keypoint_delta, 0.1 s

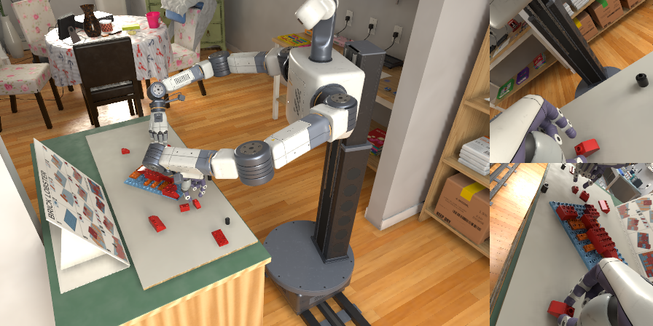R -343 855 1331, 0 100 0, 14 0 -99, 3, tips 15 32 124, 16 57 125, 6 43 71, -9 40 63, -21 39 57. L -177 835 969, 0 100 0, -82 0 -58, 13, tips 15 -27 124, 15 -67 125, 7 -43 74, -10 -40 66, -21 -39 60. Base. Camera 888, 0 58 81, 100 1 0

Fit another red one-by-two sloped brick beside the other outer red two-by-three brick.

R500485500501500495499500504t502520493i503483493m500500498r500500497l500501498 Lt501500500i500500500m500500500r500500500l500500499 B500500500
